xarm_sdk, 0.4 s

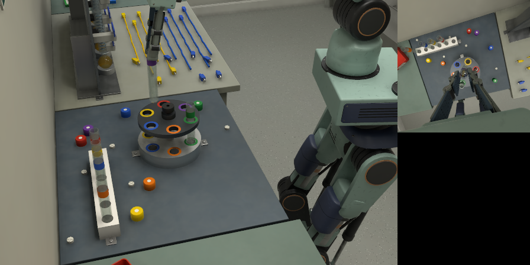R 548 44 311, 18 4 -98, 22 -98 0, 23. Camera 462 1125 853, -2 -80 -59, -100 3 -1
arm.set_servo_cartesian([548.3, 43.6, 311.1, -179.9, -10.7, 12.6])
arm.set_gripper_position(141)

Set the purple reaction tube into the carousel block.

arm.set_servo_cartesian([475.0, 8.8, 295.8, -179.9, -10.1, 12.6])
arm.set_gripper_position(0)
